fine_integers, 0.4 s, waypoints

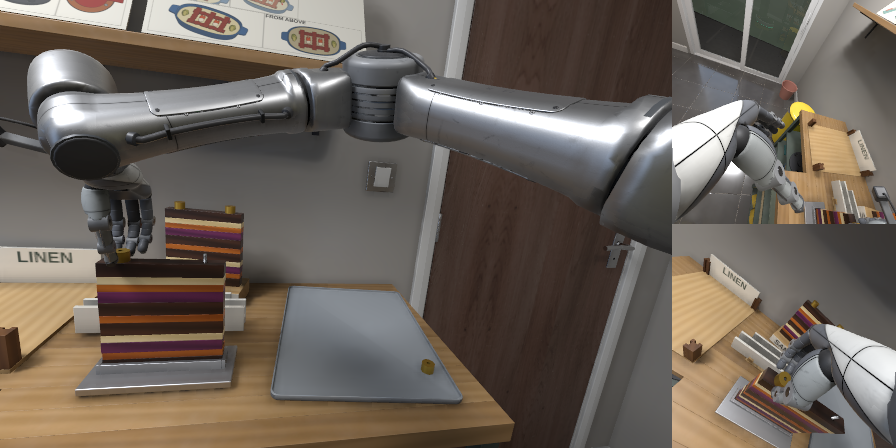R 743 -23 214, 0 -1 -100, 84 -55 0, 28, tips 15 29 134, 25 73 135, 7 73 135, -11 73 131. L 575 230 370, 64 -49 -59, -36 -87 34, 104, tips 9 10 133, 25 -112 135, 7 -113 135, -11 -113 131. Base. Camera 195 89 386, 66 -72 -21, -72 -69 9
74291,-2330,21404,27617,14876,-75,2792,1494,2854,13412,2478,7254,13498,660,7278,13532,-1147,7313,13103,57477,23033,37020,24300,-2757,10703,10370,877,988,13310,2491,-11247,13484,651,-11254,13532,-1136,-11326,13128,0,0,0

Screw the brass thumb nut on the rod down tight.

74200,-2536,21462,24645,19524,-21,2806,1446,2873,13408,2478,7238,13499,658,7266,13535,-1146,7320,13100,57474,22910,37047,24319,-2763,10723,10370,877,986,13311,2493,-11249,13484,651,-11251,13532,-1136,-11326,13128,-2,-2,0
